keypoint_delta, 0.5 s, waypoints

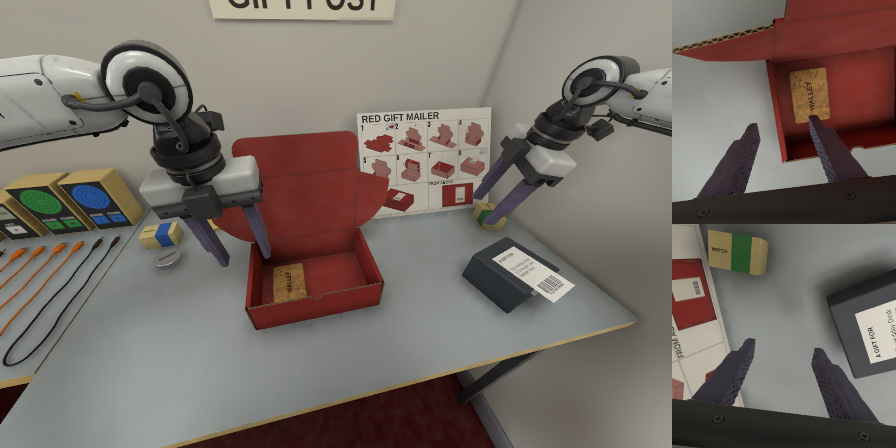R 346 304 424, -13 98 18, -8 17 -98, 71. L -159 292 266, 5 100 8, 97 -7 21, 61. Base. Head -9 40. Camera 432, 0 64 76, 100 0 0

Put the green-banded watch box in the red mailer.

R550519554591509471449494542 L411493447507490520531502524 B500500500
